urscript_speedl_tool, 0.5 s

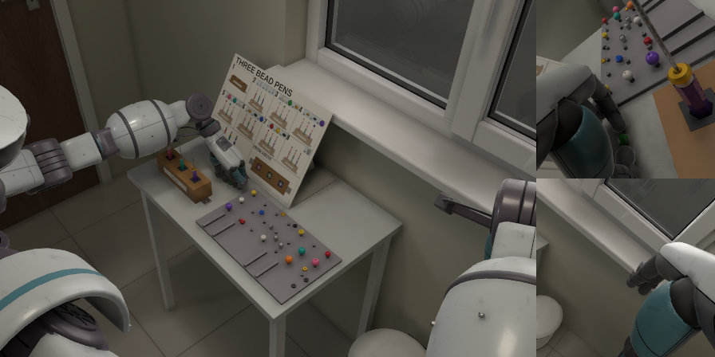R 345 648 507, -1 100 -1, 64 1 77, 119, tips 21 -14 152, 30 130 154, 6 130 155. L -106 1104 1199, 11 99 3, -76 6 65, 10, tips 24 -36 133, 26 -79 135, 8 -54 91. Base. Camera 1823, 0 67 74, 100 0 0

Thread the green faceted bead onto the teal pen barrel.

speedl(in_tool([0.000, 0.000, 0.000, 0.00, 0.00, 0.00]), a=5) # right
rq_move(0) # right
set_thumb([0.000, 0.000, 0.000]) # right
set_index([0.000, 0.000, 0.000]) # right
set_middle([0.000, 0.000, 0.000]) # right
speedl(in_tool([-0.003, -0.003, -0.050, 0.00, 0.00, 0.00]), a=5) # left
rq_move(234) # left
set_thumb([-0.001, -0.002, 0.001]) # left
set_index([-0.001, -0.006, 0.002]) # left
set_middle([0.000, 0.000, 0.004]) # left
set_base([0.000, 0.000, 0.000])
